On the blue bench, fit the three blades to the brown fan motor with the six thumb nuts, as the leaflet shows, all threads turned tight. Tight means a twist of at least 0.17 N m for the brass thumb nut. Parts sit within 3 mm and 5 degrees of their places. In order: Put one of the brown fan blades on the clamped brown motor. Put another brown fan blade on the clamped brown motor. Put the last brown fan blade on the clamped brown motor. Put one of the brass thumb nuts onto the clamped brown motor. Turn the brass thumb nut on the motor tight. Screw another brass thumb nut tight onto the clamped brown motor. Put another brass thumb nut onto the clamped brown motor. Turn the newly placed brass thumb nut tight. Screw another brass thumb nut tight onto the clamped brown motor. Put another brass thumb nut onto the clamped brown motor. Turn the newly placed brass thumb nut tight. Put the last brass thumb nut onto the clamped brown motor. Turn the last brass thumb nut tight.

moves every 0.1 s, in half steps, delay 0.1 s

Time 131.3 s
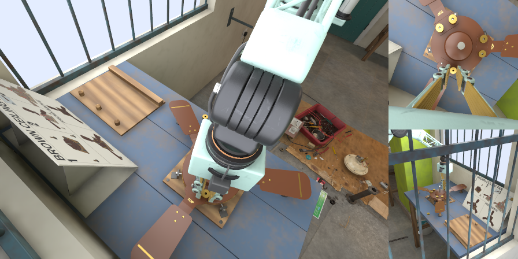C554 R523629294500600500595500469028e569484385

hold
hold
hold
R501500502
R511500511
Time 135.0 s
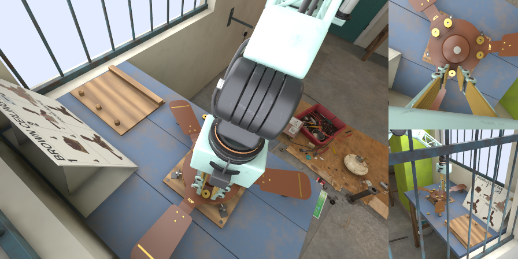C554 R524629297499600499595500468026e569481386

R476500456
R494502459
R516502482
R528500516
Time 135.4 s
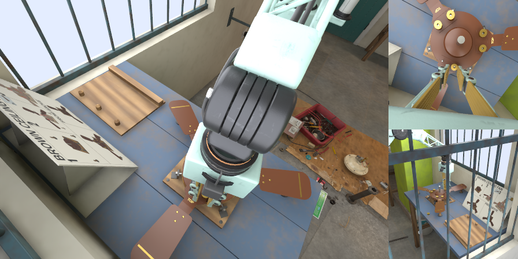C554 R521630291501600501595500468026e568488383

R523498543
R506498541
R485498519
R472498484
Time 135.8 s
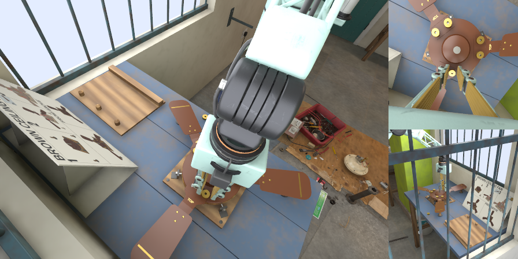C554 R524630297499600499595501468027e569481386

R477500457
R494502459
R515502481
R528500516
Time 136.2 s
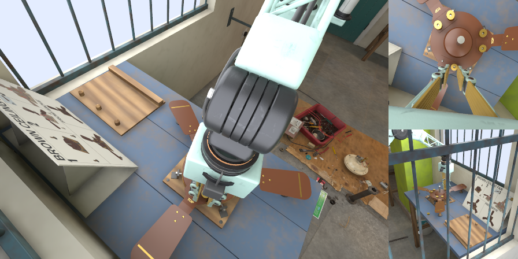C554 R521629291501600501595500468026e568488384

R523498543
R505498542
R485498519
R472500484
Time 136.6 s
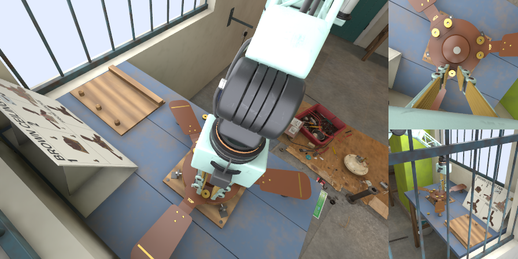C554 R524629297499600499595501468026e570481386

R477500457
R495502458
R515502481
R526500518498500501500
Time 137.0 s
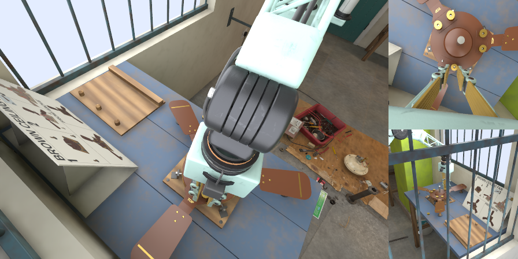C554 R522630291501600501595500468027e569488383

R523498543
R506498541
R484500518
R472500484
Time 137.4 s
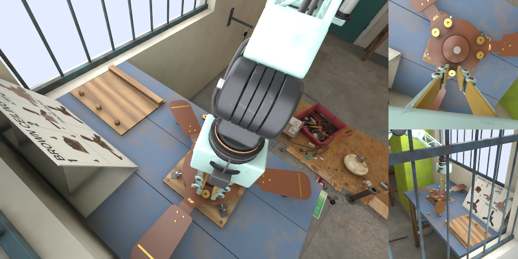C554 R524629297499600499595500468027e569481386

R477500457
R495502458
R515502481
R526500518
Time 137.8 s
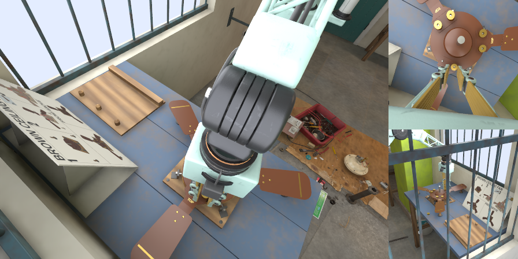C554 R522629291501600501595499468027e568489383

R524500544
R508498542
R485498519
R474498482
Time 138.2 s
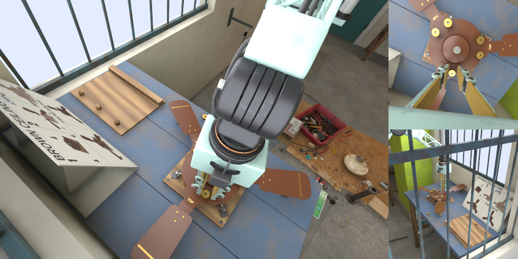C554 R524629298499600499595501468027e569481387

R476502456
R494502459
R516502482
R528500516
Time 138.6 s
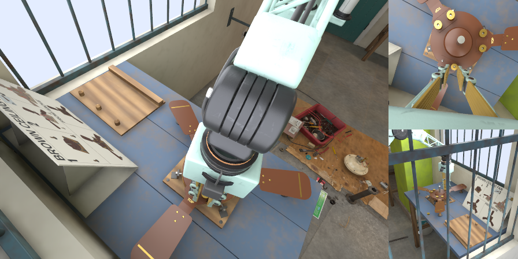C554 R521629291501600501595499468026e568488384

R523500543
R506498541
R485498519
R474500482
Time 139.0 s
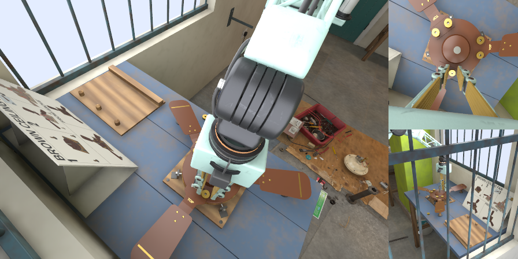C554 R524629297499600499595500468027e569481387

R477502457
R494502459
R514502479
R515500506
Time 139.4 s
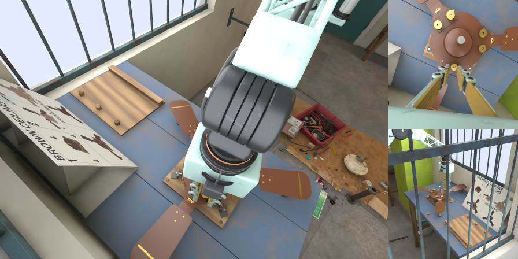C554 R521629291501600501595499468026e568489384

R505502526
R503500523500500500473
hold
hold
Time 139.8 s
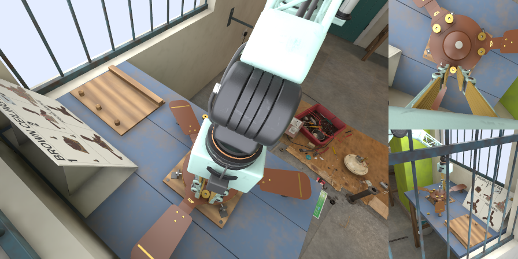C554 R523629294500600500595500468026e569484385

hold
hold
hold
hold
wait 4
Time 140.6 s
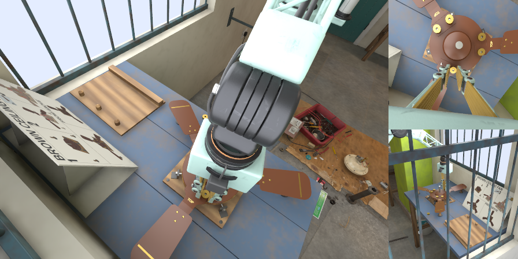C554 R523629294500600500595500468021e569485385

R500500500500534500500
R500500500500568500500
R500500500500580500500
R500500500500578500500
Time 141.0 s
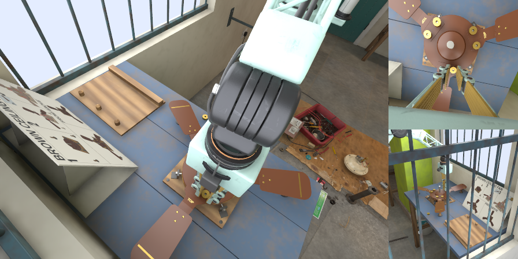C554 R523629294500600500580500440022e569485385

R500500500499564498500
R500500500499534498500
hold
hold
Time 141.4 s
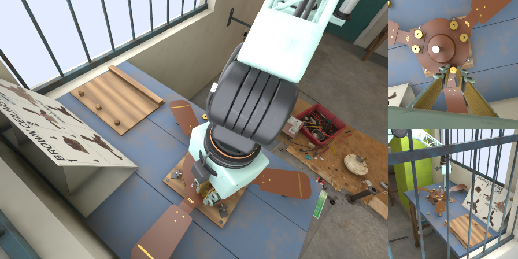C554 R523630294500600500554499416021e568485385

hold
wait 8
R500498500500522500500
R500498500500540500500
R500498500500532500500
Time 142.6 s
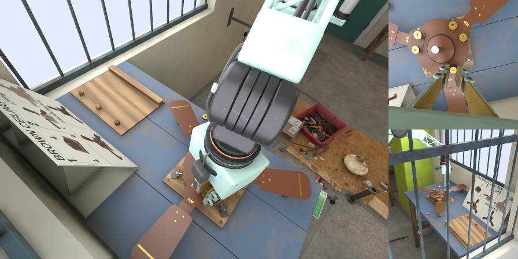C554 R523630294500600500549500413021e569484385

hold
hold
hold
hold
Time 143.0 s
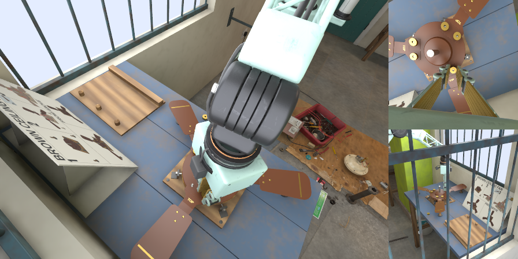C554 R523630294500600500536500407021e569484385

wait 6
R500500500500502500510
R500500500500502500507
hold
hold
R500500500
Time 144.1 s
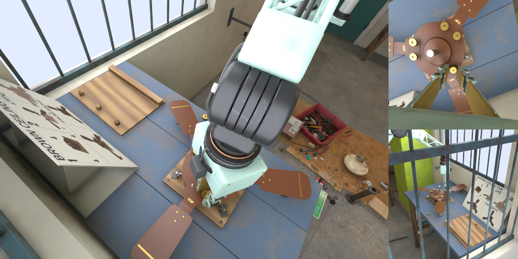C554 R523629294500600500536500407028e568485385

hold
hold
R500486500500496500500
R500468500500490500500
R500440503500476500500
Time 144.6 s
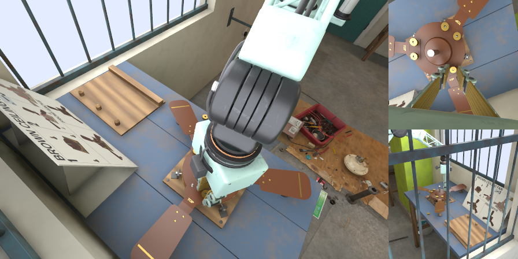C554 R523628294500600500538500407028e569484385

R501422507500462500500
R502420529501448502500
R503434553501440502508
R507458573502434499500
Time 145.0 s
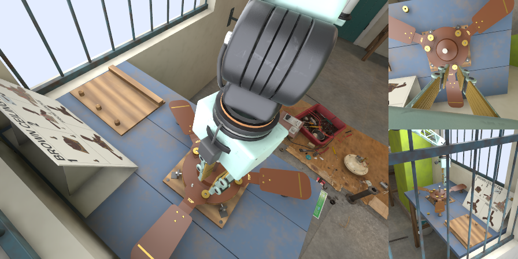C554 R523611300499600499569500428028e571468392

R505476585503432498500
R506494589504430499500
R507502591503430500500
R507510591504430499500
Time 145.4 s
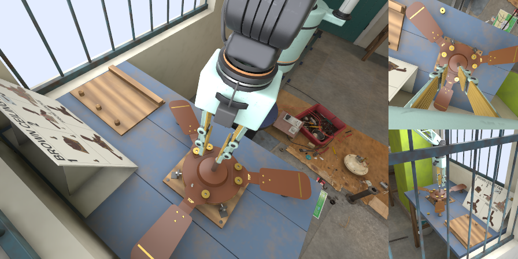C554 R524608319499600498596500472036e572453403

R506514589504432499500
R508518588504432499500
R507518591504430499500
R505520588504430499500
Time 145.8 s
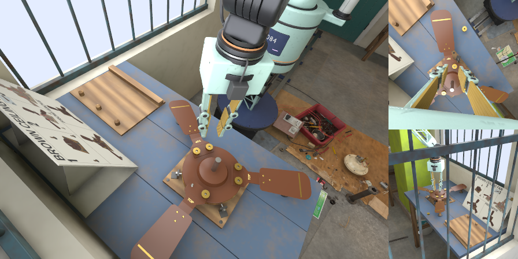C554 R526611336499600498598501518036e571446409

R506524586504432499500
R506526586504432499500
R505528588504430499500
R505532585503430500500
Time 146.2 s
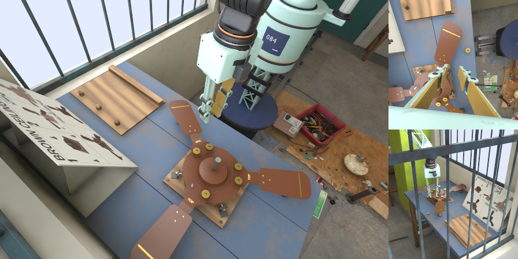C554 R527617355500600499576501565036e569440416

R507538583503432500500
R507552578504436499500
R506564566504444499500
R502568542503460500500
